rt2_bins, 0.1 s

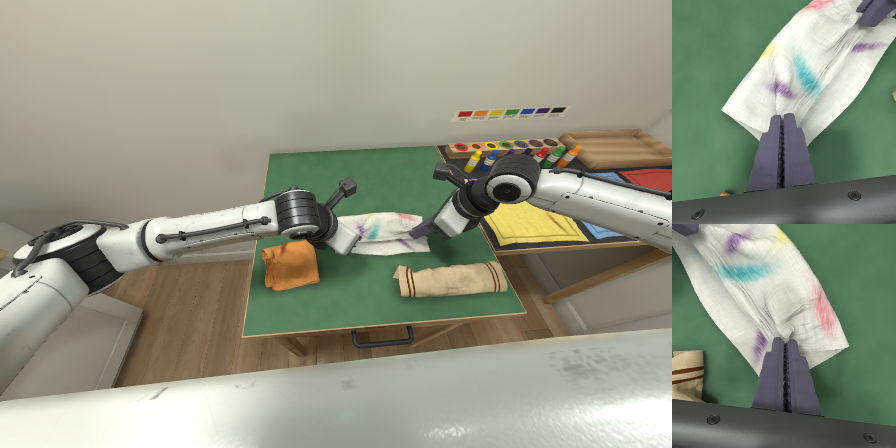R 443 -247 834, 26 24 -94, 69 -72 1, 3. L 448 -70 836, 36 -39 -85, -73 -68 0, 3. Base. Head -6 54. Camera 142 -7 1323, 58 -6 -81, -10 -100 0

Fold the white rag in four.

0 126 128 126 128 128 128 246 126 128 127 128 128 128 246 128 128 128 128 128
